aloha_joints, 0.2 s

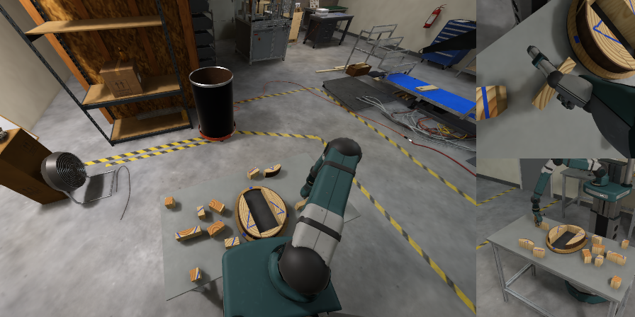R joints 38 68 88 24 -140, 453 -347 59, 12 -59 -80, -17 78 -60, 0, tips 112 56 55, 22 52 77, 5 52 79. Torso joints 847. Base. Camera 17 163 976, 65 -8 -76, -12 -99 0
[0.660, 1.189, 1.533, 0.423, -2.444, 0.00, 0.112, 0.056, 0.055, 0.022, 0.052, 0.077, 0.005, 0.052, 0.079, 0.847, 0.000, 0.000, 0.000]

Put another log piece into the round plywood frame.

[0.661, 1.236, 1.505, 0.398, -2.446, 0.00, 0.112, 0.057, 0.055, 0.022, 0.053, 0.077, 0.005, 0.053, 0.080, 0.847, 0.000, 0.000, 0.000]
